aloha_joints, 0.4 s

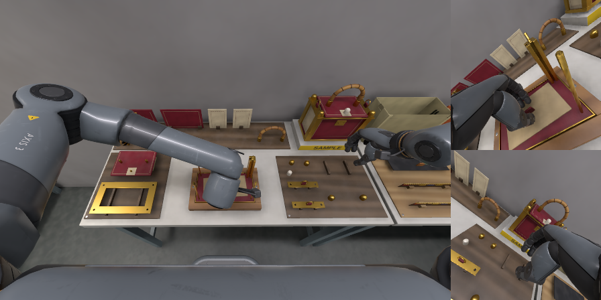R joints 66 120 -95 119 -95 22 -160, 437 -400 928, 0 0 -100, 100 1 0, 32, tips 17 22 123, 26 71 125, 6 71 124, -13 40 66. L joints 76 36 -97 117 -146 81 -67, 395 -1 810, 0 0 -100, -100 -6 0, 21, tips 17 -29 124, 25 -66 125, 6 -67 124, -13 -40 66. Torso joints 661. Base. Head 0 55. Camera 122 0 1405, 57 0 -82, 0 -100 0
[1.326, 0.634, -1.690, 2.042, -2.551, 1.411, -1.169, 0.22, 0.017, -0.029, 0.124, 0.025, -0.066, 0.125, 0.006, -0.067, 0.124, -0.013, -0.040, 0.066, 1.149, 2.091, -1.666, 2.078, -1.660, 0.382, -2.789, 0.34, 0.017, 0.022, 0.123, 0.026, 0.071, 0.125, 0.006, 0.071, 0.124, -0.013, 0.040, 0.066, 0.661, 0.000, 0.000, 0.000, -0.001, 0.960]

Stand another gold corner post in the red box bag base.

[1.320, 0.629, -1.695, 2.036, -2.560, 1.408, -1.165, 0.08, 0.017, -0.036, 0.124, 0.024, -0.058, 0.125, 0.006, -0.060, 0.124, -0.013, -0.041, 0.066, 1.149, 2.090, -1.666, 2.077, -1.659, 0.382, -2.790, 0.34, 0.017, 0.022, 0.123, 0.026, 0.072, 0.125, 0.006, 0.071, 0.124, -0.013, 0.041, 0.066, 0.661, 0.000, 0.000, 0.000, 0.001, 0.960]
